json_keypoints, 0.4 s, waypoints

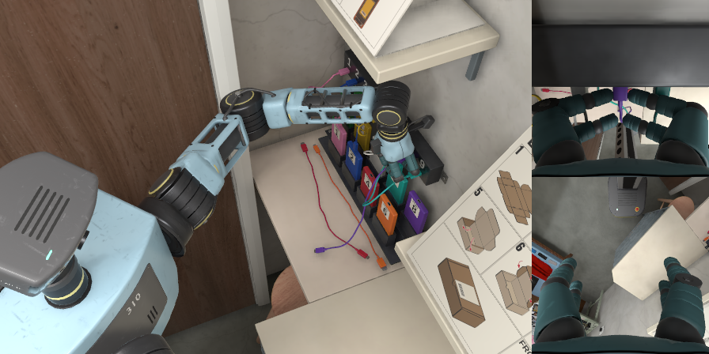R 330 -80 565, 0 0 -100, 0 100 0, 112, tips 19 -66 131, 19 66 131, -19 66 131, -19 -66 131. L 347 624 287, 11 14 -98, 76 -66 -1, 14, tips 19 15 107, 19 -15 107, -19 -10 108, -19 11 107. Base. Camera 502 -125 1240, -34 50 -80, 87 49 -6
{"right": {"points": [330.6, -80.2, 684.7, 330.3, -146.3, 564.9, 330.4, -14.6, 564.5], "thumb": [18.6, -65.8, 131.2], "index": [18.6, 65.7, 131.2], "middle": [-18.6, 65.7, 131.2], "ring": [-18.6, -65.7, 131.2]}, "left": {"points": [333.2, 607.0, 405.2, 359.9, 612.7, 287.1, 334.0, 635.2, 287.3], "thumb": [18.5, 15.3, 107.4], "index": [18.6, -15.1, 107.3], "middle": [-18.6, -10.2, 107.6], "ring": [-18.6, 10.6, 107.3]}, "base": [0.0, 0.0, 0.000]}

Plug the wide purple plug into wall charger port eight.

{"right": {"points": [330.9, -80.6, 684.6, 330.6, -146.7, 564.8, 330.6, -15.0, 564.5]}, "left": {"points": [334.0, 606.9, 404.3, 363.3, 609.4, 286.0, 330.8, 637.5, 286.3], "thumb": [18.5, 19.5, 109.8], "index": [18.6, -19.8, 109.9], "middle": [-18.6, -19.2, 109.6], "ring": [-18.6, 18.4, 109.4]}}
